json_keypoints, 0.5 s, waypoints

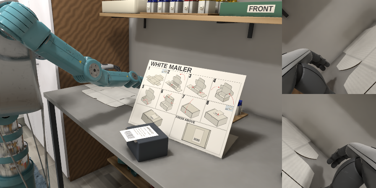R 738 -140 832, 50 4 -87, 86 6 50, 63, tips 15 12 124, 21 90 125, 5 90 125. L 729 242 839, 49 -5 -87, -87 8 -49, 89, tips 15 2 126, 21 -102 125, 4 -102 126. Base. Camera -130 -1066 1269, 61 72 -33, 77 -64 2
{"right": {"points": [678.6, -144.7, 935.7, 702.7, -142.3, 811.1, 774.1, -137.5, 852.4], "thumb": [15.0, 12.1, 124.2], "index": [20.7, 89.6, 125.4], "middle": [4.6, 89.9, 125.5]}, "left": {"points": [670.1, 247.1, 943.5, 681.9, 245.7, 812.3, 776.0, 237.4, 865.8], "thumb": [14.9, 1.6, 125.9], "index": [20.9, -101.5, 125.2], "middle": [4.1, -102.3, 125.6]}, "base": [0.0, 0.0, 0.000]}

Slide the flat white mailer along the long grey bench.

{"right": {"points": [673.1, -144.7, 932.8, 690.2, -144.0, 804.2, 775.3, -138.1, 853.2], "thumb": [16.3, -3.1, 124.1], "index": [20.7, 89.7, 125.3], "middle": [4.5, 89.6, 125.5]}, "left": {"points": [665.1, 247.8, 940.8, 675.2, 247.0, 808.2, 774.4, 237.8, 865.6], "thumb": [15.7, 13.4, 122.4], "index": [21.2, -101.1, 125.8], "middle": [4.2, -102.7, 125.1]}, "base": [-99.6, 2.4, 0.000]}
